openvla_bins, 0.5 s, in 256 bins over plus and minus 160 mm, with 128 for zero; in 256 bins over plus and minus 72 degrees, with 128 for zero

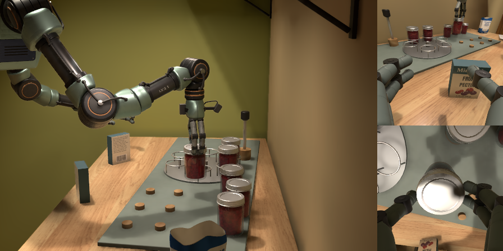R 19 62 1539, 1 97 23, 18 22 -96, 64, tips 0 -41 145, 12 40 147, -12 40 147. L -270 -19 2029, 67 28 -68, -74 16 -66, 79, tips 0 49 146, 12 -47 146, -12 -47 147. Base. Camera 587, -1 -97 -23

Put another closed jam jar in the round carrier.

117 104 224 128 128 128 99 128 128 128 128 128 128 128 128 128 128 128 128 128 128 128 160 128 128 128 128 128 128 128 128 128 128 128 128
